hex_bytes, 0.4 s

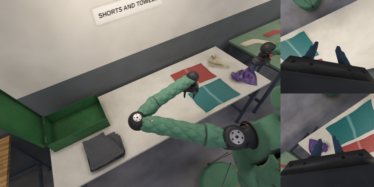R 822 965 1004, 0 100 -1, -99 0 -12, 34. L 276 1036 847, 0 100 0, -99 0 14, 58. Base. Camera 1317, -8 75 66, 99 11 0

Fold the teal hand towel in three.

7F9806802800800800B1A7FB8098068008008007887FE6B97E9
